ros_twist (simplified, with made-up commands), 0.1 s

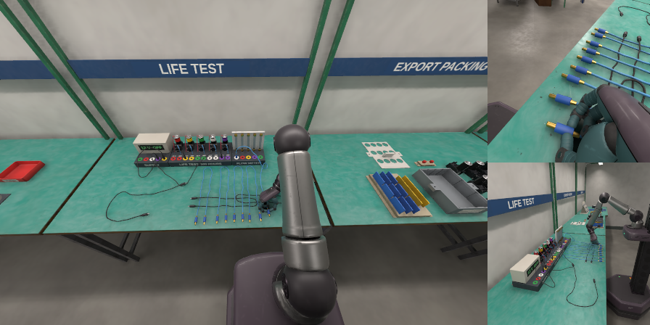R 389 16 -3, -45 -5 -89, -11 99 0, 0, tips 19 35 106, 19 57 107, 7 44 65, -10 41 58, -21 41 53. Base. Camera 22 151 785, 67 -2 -74, -3 -100 0

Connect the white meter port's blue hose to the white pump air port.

twist: {linear: {x: -0.001, y: -0.003, z: 0.135}, angular: {x: 0.00, y: 0.00, z: 0.00}}
gripper: {position: 0.000}
thumb: {thumb_x: -0.009, thumb_y: -0.016, thumb_z: 0.011}
index: {index_x: -0.007, index_y: 0.006, index_z: 0.010}
middle: {middle_x: 0.000, middle_y: 0.000, middle_z: 0.000}
ring: {ring_x: -0.010, ring_y: 0.007, ring_z: -0.014}
little: {little_x: 0.000, little_y: 0.000, little_z: 0.000}
cmd_vel: {linear: {x: 0.000, y: 0.000}, angular: {z: 0.00}}
